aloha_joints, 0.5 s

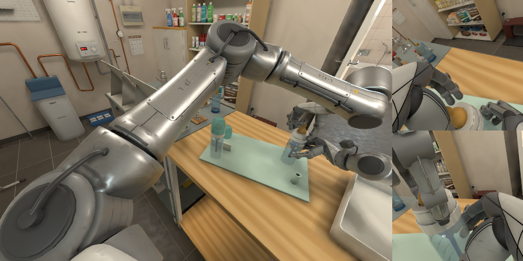R joints 65 39 -63 74 -83 26 -140, 723 62 79, -13 80 -58, 99 17 2, 47, tips 13 19 134, 25 82 135, 7 83 135, -11 80 131. L joints 110 32 -101 86 87 -92 130, 726 65 167, 0 -2 -100, -54 -84 1, 58, tips 12 -13 134, 26 -88 136, 7 -88 135, -11 -44 71. Torso joints 626. Base. Camera 122 57 501, 61 54 -58, 66 -75 0
[1.928, 0.555, -1.756, 1.505, 1.520, -1.614, 2.268, 0.56, 0.012, -0.013, 0.134, 0.026, -0.088, 0.136, 0.007, -0.088, 0.135, -0.011, -0.044, 0.071, 1.139, 0.673, -1.095, 1.291, -1.443, 0.456, -2.438, 0.46, 0.013, 0.019, 0.134, 0.025, 0.082, 0.135, 0.007, 0.083, 0.135, -0.011, 0.080, 0.131, 0.626, 0.000, 0.000, 0.000]

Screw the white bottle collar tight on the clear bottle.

[1.980, 0.278, -1.937, 0.974, 1.986, -1.847, 2.617, 0.56, 0.013, -0.013, 0.134, 0.025, -0.088, 0.136, 0.007, -0.088, 0.135, -0.011, -0.043, 0.071, 1.138, 0.672, -1.096, 1.291, -1.446, 0.453, -2.439, 0.31, 0.014, 0.056, 0.123, 0.023, 0.062, 0.130, 0.006, 0.070, 0.132, -0.011, 0.075, 0.130, 0.625, 0.000, 0.000, 0.000]
